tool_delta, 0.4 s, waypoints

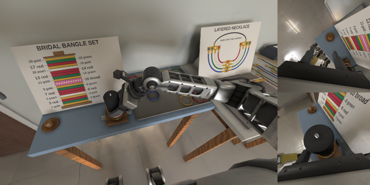R -105 371 258, -71 71 0, 0 0 100, 79. L -410 226 162, 0 100 0, 56 0 83, 60. Base. Head -11 48. Camera 452, 0 75 67, 100 0 0

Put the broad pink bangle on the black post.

R481506477 B500500500
